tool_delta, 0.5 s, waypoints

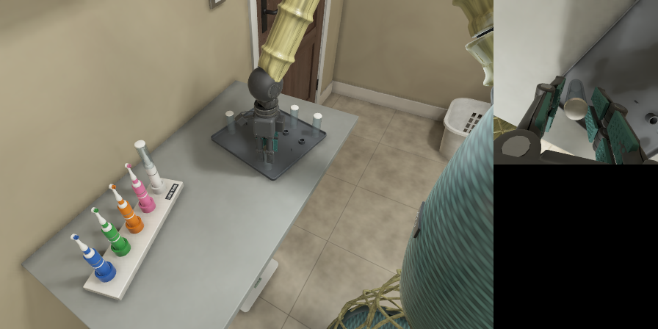R 15 648 670, 0 100 0, 28 0 96, 41. Base. Camera 724, -5 72 69, 100 7 0

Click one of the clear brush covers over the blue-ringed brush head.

R500500500500500500460 B500500500
